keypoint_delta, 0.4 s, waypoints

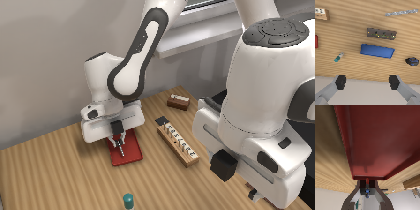R -128 711 633, 20 90 -39, 89 0 45, 6. L 137 438 309, 0 100 0, 61 0 -79, 80. Camera 1554, 0 66 75, 100 0 0

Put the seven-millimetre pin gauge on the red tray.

R501520499504500503496500499 L500500500
